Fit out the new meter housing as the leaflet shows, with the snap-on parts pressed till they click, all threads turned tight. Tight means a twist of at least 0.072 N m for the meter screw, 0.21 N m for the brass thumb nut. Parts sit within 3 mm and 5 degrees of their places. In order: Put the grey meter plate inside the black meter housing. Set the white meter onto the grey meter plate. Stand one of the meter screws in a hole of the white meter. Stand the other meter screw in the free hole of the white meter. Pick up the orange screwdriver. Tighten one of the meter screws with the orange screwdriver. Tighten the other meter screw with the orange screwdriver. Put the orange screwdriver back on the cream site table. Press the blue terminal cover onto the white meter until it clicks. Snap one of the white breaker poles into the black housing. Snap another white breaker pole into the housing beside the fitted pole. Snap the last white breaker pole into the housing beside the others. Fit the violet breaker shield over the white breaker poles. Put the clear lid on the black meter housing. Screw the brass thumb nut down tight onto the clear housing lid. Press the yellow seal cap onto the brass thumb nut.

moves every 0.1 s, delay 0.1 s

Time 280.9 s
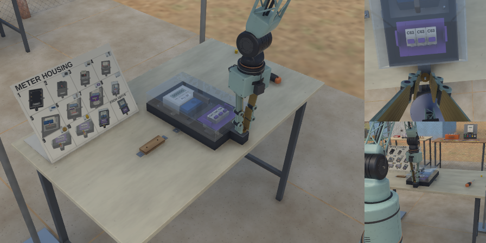C539 R560723520500600500587500549026e594530489

R500500500500536500500
R500500500500540500500
R500500500500541500500
R499500500500541501500
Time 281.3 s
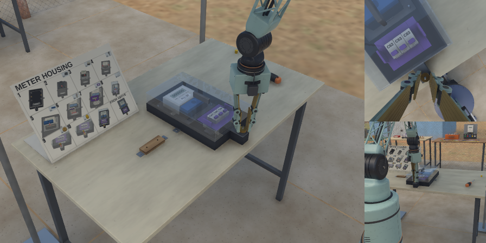C539 R560723520500600500600500495026e594530489

R499500499500541500500
R499500500500541500500
R499500500500541501500
R499500500500541501500
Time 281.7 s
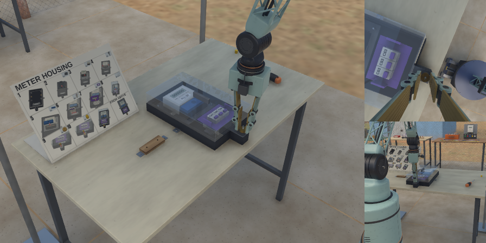C539 R560723520501600500584500445026e593530489

R499500500500541500500
R499500500501541500500
R499500500500541501500
R499500500500541501500
